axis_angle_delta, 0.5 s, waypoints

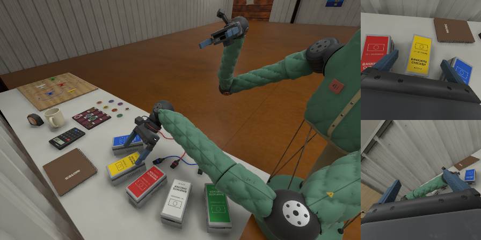R 656 -144 1263, 70 71 -7, 63 -66 -42, 110. L 1006 46 898, 66 38 -64, 50 -87 -1, 110. Camera 841 543 1409, -5 -80 -59, -100 9 -3

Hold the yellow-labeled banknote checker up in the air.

right position: 0.0 0.0 0.0; rotation: -0.74 -0.68 -0.01 0.1
left position: 2.7 1.5 -6.2; rotation: -1.00 0.00 0.09 0.5
